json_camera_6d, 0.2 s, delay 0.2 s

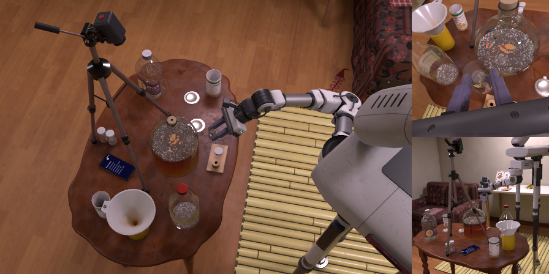R 26 -14 1593, -74 48 47, -24 -84 48, 30. Base. Camera 1639, 0 -51 -86
{"arm": {"position": [0.026, -0.014, 1.593], "rotation": [-0.627, -0.245, -0.740, -0.242, -0.841, 0.484], "gripper": 0.030}, "base": [0.000, 0.000, 0.000]}

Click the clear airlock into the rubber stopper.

{"arm": {"position": [-0.050, -0.082, 1.525], "rotation": [-0.636, -0.324, -0.701, -0.101, -0.865, 0.491], "gripper": 0.000}, "base": [0.000, 0.000, 0.000]}
